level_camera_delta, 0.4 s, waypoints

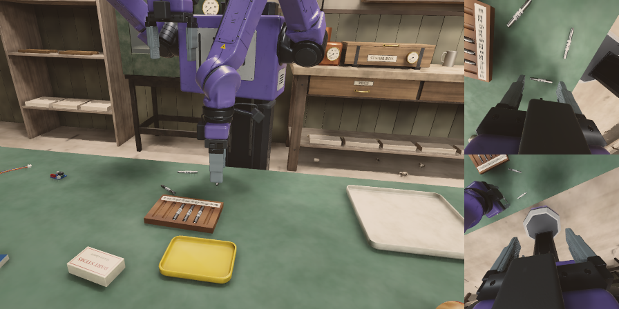R -145 60 749, 0 100 0, -94 0 35, 94. L -26 305 610, 0 100 0, 5 0 100, 66. Camera 1096, 1 40 92, 100 -3 0

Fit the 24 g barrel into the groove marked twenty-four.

R500500500 L500516499500499500500
